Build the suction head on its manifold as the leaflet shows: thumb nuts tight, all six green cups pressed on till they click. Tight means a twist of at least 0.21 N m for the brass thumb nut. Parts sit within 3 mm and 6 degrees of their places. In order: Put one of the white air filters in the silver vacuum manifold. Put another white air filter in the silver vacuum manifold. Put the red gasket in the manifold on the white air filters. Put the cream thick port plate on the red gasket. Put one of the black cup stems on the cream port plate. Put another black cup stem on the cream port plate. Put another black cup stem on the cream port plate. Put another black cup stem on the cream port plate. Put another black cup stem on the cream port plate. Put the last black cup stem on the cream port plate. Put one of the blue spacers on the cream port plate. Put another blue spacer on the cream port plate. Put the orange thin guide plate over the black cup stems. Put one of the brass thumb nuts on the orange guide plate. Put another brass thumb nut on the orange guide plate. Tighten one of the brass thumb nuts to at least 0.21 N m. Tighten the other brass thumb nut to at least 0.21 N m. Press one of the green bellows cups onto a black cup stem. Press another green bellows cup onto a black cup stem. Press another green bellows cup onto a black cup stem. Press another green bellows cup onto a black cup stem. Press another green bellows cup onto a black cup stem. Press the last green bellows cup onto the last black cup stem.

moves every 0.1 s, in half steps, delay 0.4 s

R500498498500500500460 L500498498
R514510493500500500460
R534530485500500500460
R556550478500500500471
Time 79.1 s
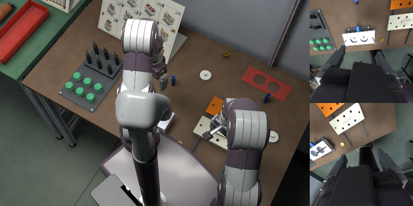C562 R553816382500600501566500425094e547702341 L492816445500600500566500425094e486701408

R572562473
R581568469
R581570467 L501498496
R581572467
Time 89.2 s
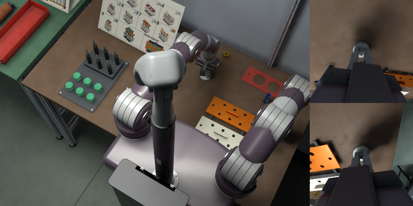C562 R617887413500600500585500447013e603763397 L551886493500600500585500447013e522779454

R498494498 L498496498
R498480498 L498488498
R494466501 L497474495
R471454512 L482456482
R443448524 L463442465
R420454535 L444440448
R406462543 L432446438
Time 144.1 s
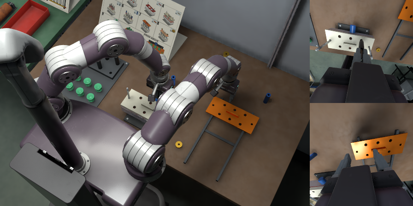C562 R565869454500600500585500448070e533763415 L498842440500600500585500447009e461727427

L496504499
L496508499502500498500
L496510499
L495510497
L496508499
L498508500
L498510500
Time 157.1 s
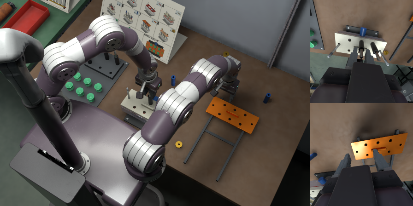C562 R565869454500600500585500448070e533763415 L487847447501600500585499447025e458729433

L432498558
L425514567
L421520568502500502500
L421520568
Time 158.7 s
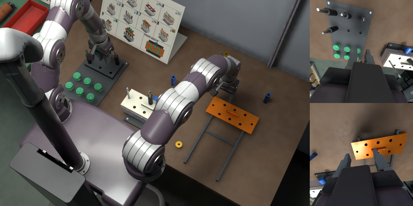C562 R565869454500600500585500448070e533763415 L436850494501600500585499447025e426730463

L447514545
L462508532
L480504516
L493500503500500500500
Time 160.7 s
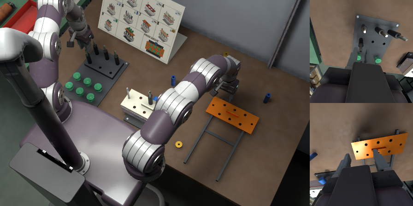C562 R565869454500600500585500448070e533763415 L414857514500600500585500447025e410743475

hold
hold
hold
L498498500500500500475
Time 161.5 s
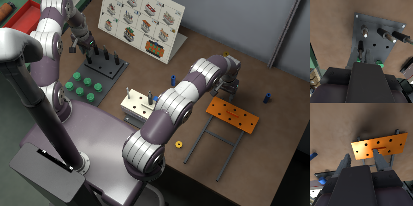C562 R565869454500600500585500448070e533763415 L414867514500600500585500447025e410750478

hold
L501494496
L500478498500500500500
L503458495
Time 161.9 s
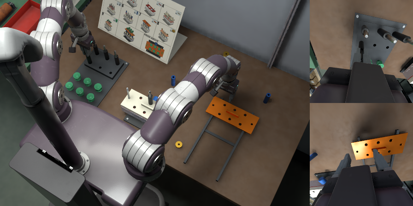C562 R565869454500600500585500448070e533763415 L414867514500600500585500447009e410750478

L522448476
L543448454
L559458439
L569470431
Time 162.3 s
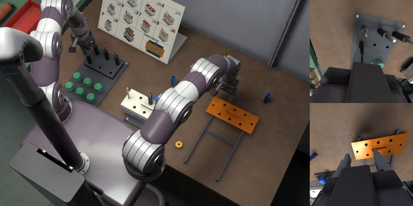C562 R565869454500600500585500448070e533763415 L414864514500600500585500447009e410747477

L574476426
L574476426
L572474426
L572474426
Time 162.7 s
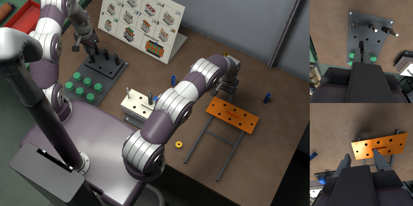C562 R565869454500600500585500448070e533763415 L422855507500600501585501447009e415738472

L572476426498500500500
L572476428
L572476428
L574476426
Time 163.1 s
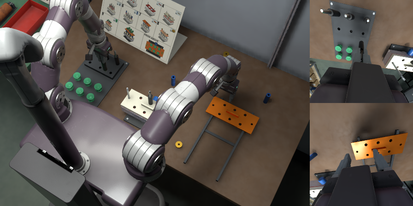C562 R565869454500600500585500448070e533763415 L439850490500600501585501447009e429729460

L574480426
L572484426
L569490429
L564496434
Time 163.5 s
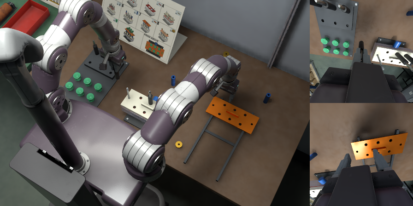C562 R565869454500600500585500448070e533763415 L455845474499600501585501447009e439724450

L551502448
L537506463
L519504480
hold
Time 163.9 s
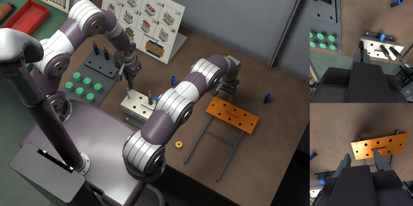C562 R565869454500600500585500448070e533763415 L468842461499600501585501447009e445722442

hold
hold
hold
hold
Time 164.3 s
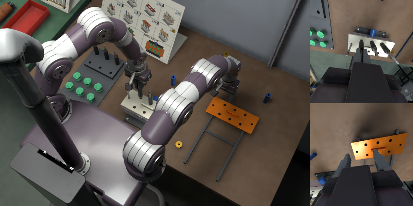C562 R565869454500600500585500448070e533763415 L477843453500600500585500447009e451724436

L496500499
hold
hold
hold
hold
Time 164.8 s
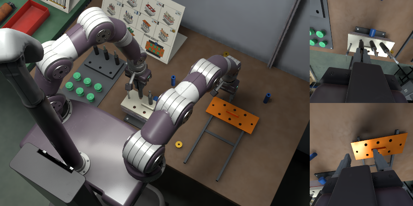C562 R565869454500600500585500448070e533763415 L477843453500600500585500447009e451724436

L498498500
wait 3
L496502501
L496506501500500498500
L498508502
L498508500
L496510499
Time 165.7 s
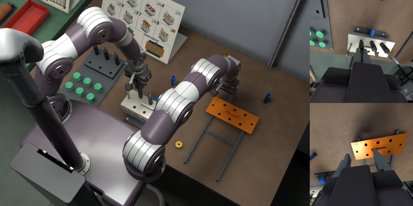C562 R565869454500600500585500448070e533763415 L476844453500600500585500447009e451724437

L496510499
L498510500
L498510500
L497510497
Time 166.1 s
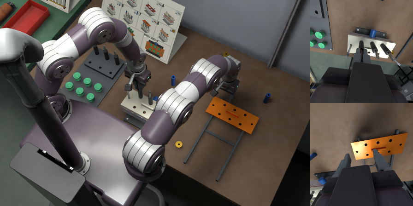C562 R565869454500600500585500448070e533763415 L476846454501600500585499447009e451726438

L497508497
hold
L498500500
hold
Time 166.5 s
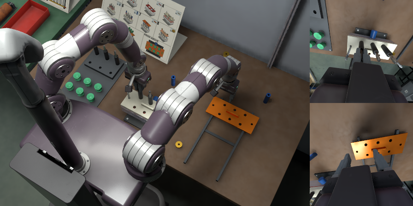C562 R565869454500600500585500448070e533763415 L476848454501600500585499447009e452727438

hold
L498500500502500500516
hold
hold
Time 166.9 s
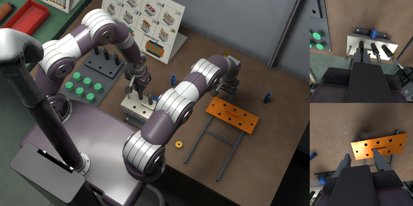C562 R565869454500600500585500448070e533763415 L476849454501600500585499447009e453728439

hold
hold
hold
L498494500
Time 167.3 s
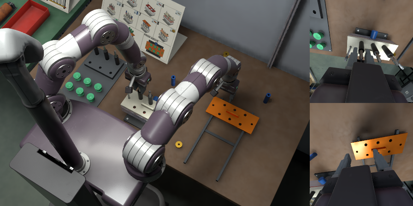C562 R565869454500600500585500448070e533763415 L476849454500600501585500447025e453728438

L498482500
L498468500
L497454497
L492450506
L480462533
L468482560
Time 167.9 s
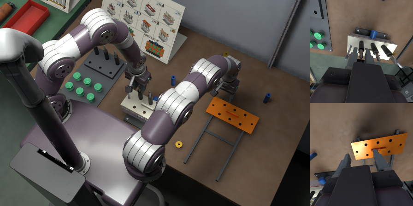C562 R565869454500600500585500448070e533763415 L476846454501600501585500447025e451725437

L458506579
L454524588
L451532589
L452532588
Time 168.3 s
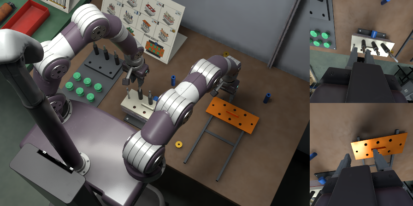C562 R565869454500600501585500448070e533763415 L474838458501600501585500447025e447720437

L452532586
L452532586
L452532588
L454532588
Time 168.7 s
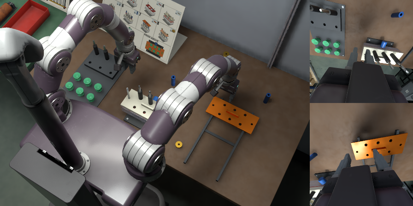C562 R565869454500600500585500448070e533763415 L463844479501600500585499447025e441727452

L457532583
L461528573
L469520555
L478512536502500500500
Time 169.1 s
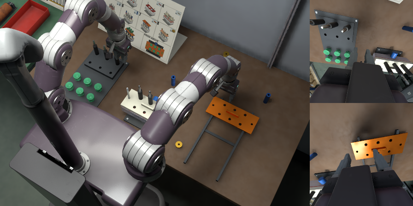C562 R565869454500600500585500448070e533763415 L454851498501600500585499447025e435736464

L488506516
hold
hold
hold
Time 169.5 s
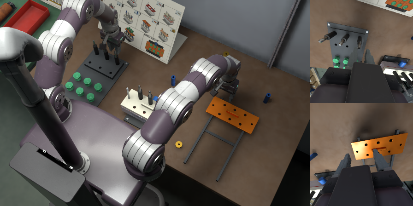C562 R565869454500600500585500448070e533763415 L448855510500600500585500447025e431742470

hold
L500504500
L500514500
L500530498
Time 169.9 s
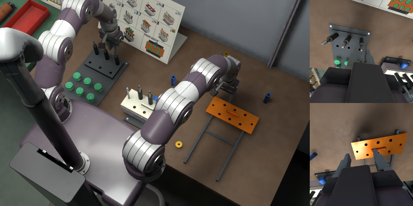C562 R565869454500600500585500448070e533763415 L447856511500600500585500447025e430744471

L500544498500500500500
L498542498
L498530498
L498514498
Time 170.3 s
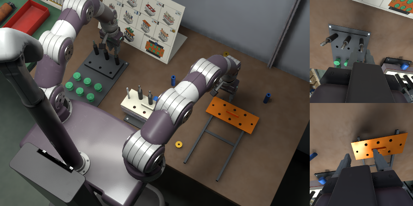C562 R565869454500600500585500448070e533763415 L447860511500600500585500447025e431747472

hold
hold
hold
hold
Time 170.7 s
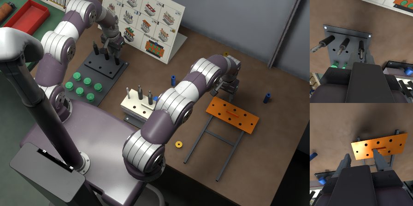C562 R565869454500600500585500448070e533763415 L447867511500600500585500447025e431753474

L498498498500500500475
hold
hold
hold
hold
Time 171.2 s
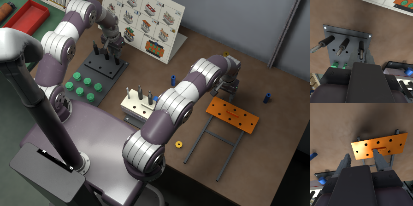C562 R565869454500600500585500448070e533763415 L447867511500600500585500447025e431753474

hold
L500488500
L500468500
L505446485
L519428461
L530422439
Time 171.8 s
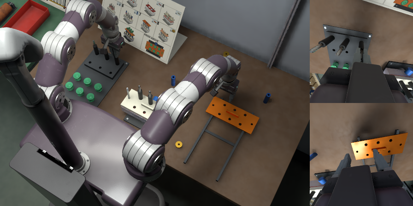C562 R565869454500600500585500448070e533763415 L447866511500600500585500447009e431752474

L537424424
L543430417
L544432415
L542432415
